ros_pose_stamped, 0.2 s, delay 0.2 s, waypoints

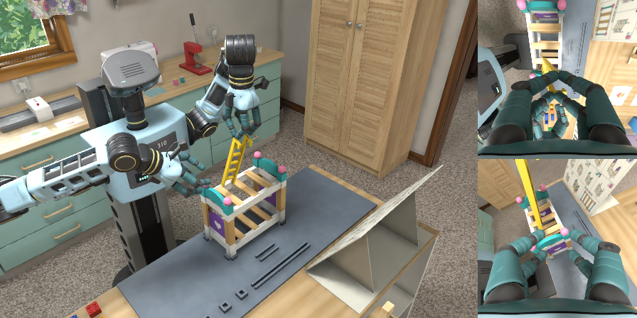R 411 -19 338, 14 74 -65, 91 -36 -21, 34, tips 19 -25 131, 19 25 131, -19 25 131, -19 -25 131. L 429 122 427, -1 0 -100, 100 0 -1, 0, tips 18 8 130, 19 -5 130, -19 -12 130, -19 3 129. Base. Camera 1071 -427 923, -63 53 -57, 66 75 -4
right_pose: {position: {x: 0.4115, y: -0.0192, z: 0.3384}, orientation: {x: -0.777, y: -0.472, z: -0.280, w: 0.308}}
right_gripper: {position: 0.0339}
right_thumb: {thumb_x: 0.0187, thumb_y: -0.0250, thumb_z: 0.1307}
right_index: {index_x: 0.0186, index_y: 0.0252, index_z: 0.1310}
right_middle: {middle_x: -0.0186, middle_y: 0.0250, middle_z: 0.1311}
right_ring: {ring_x: -0.0186, ring_y: -0.0250, ring_z: 0.1309}
left_pose: {position: {x: 0.4293, y: 0.1224, z: 0.4266}, orientation: {x: -0.708, y: -0.707, z: 0.005, w: 0.002}}
left_gripper: {position: 0.0000}
left_thumb: {thumb_x: 0.0184, thumb_y: 0.0080, thumb_z: 0.1304}
left_index: {index_x: 0.0186, index_y: -0.0051, index_z: 0.1302}
left_middle: {middle_x: -0.0186, middle_y: -0.0116, middle_z: 0.1296}
left_ring: {ring_x: -0.0186, ring_y: 0.0026, ring_z: 0.1295}
base: {forward: 0.0000, left: 0.0000, turn_left: 0.000}

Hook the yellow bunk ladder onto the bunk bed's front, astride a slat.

right_pose: {position: {x: 0.4034, y: 0.0325, z: 0.3654}, orientation: {x: -0.676, y: -0.427, z: -0.401, w: 0.447}}
right_gripper: {position: 0.0344}
right_thumb: {thumb_x: 0.0187, thumb_y: -0.0252, thumb_z: 0.1309}
right_index: {index_x: 0.0186, index_y: 0.0253, index_z: 0.1310}
right_middle: {middle_x: -0.0186, middle_y: 0.0247, middle_z: 0.1312}
right_ring: {ring_x: -0.0186, ring_y: -0.0247, ring_z: 0.1313}
left_pose: {position: {x: 0.4294, y: 0.1225, z: 0.4262}, orientation: {x: -0.706, y: -0.708, z: -0.002, w: 0.002}}
left_thumb: {thumb_x: 0.0184, thumb_y: 0.0056, thumb_z: 0.1296}
left_index: {index_x: 0.0186, index_y: -0.0017, index_z: 0.1286}
left_middle: {middle_x: -0.0186, middle_y: -0.0103, middle_z: 0.1291}
left_ring: {ring_x: -0.0186, ring_y: 0.0013, ring_z: 0.1293}
base: {forward: 0.0000, left: 0.0001, turn_left: 0.000}
